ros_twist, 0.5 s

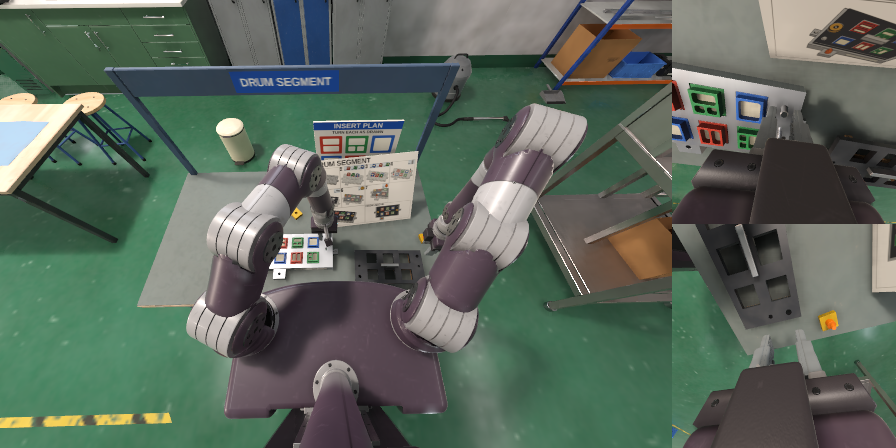R 315 -339 150, 0 0 -100, 100 -9 0, 34. L 406 32 67, 0 0 -100, 0 -100 0, 22. Base. Camera 9 -4 887, 48 -1 -88, -2 -100 0

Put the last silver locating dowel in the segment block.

right_twist: {linear: {x: 0.000, y: 0.000, z: 0.000}, angular: {x: 0.00, y: 0.00, z: 0.00}}
right_gripper: {position: 0.034}
left_twist: {linear: {x: 0.123, y: 0.114, z: 0.064}, angular: {x: 0.00, y: 0.00, z: 0.00}}
left_gripper: {position: 0.032}
cmd_vel: {linear: {x: 0.000, y: 0.000}, angular: {z: 0.000}}
